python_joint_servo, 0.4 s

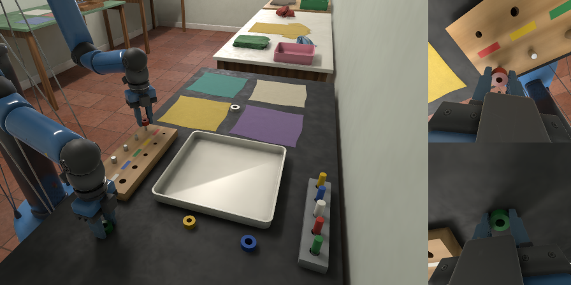R joints 15 31 55 0 -87 -15, 595 -354 13, 0 1 -100, 0 -100 -1, 34. L joints -22 14 92 0 -106 -18, 488 53 70, 0 0 -100, -64 -77 0, 29. Torso joints 721. Base. Camera 992 -705 594, -25 78 -58, 95 31 0
right.servo_j([0.265, 0.543, 0.964, 0.005, -1.510, -0.266])
right.gripper.move(0.034)
left.servo_j([-0.379, 0.244, 1.604, 0.002, -1.847, -0.320])
left.gripper.move(0.029)
torso.move(0.721)
base.move(0.000, 0.000, 0.000)

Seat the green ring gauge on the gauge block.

right.servo_j([0.265, 0.544, 0.962, 0.006, -1.508, -0.267])
right.gripper.move(0.030)
left.servo_j([-0.379, 0.240, 1.573, 0.002, -1.812, -0.320])
left.gripper.move(0.025)
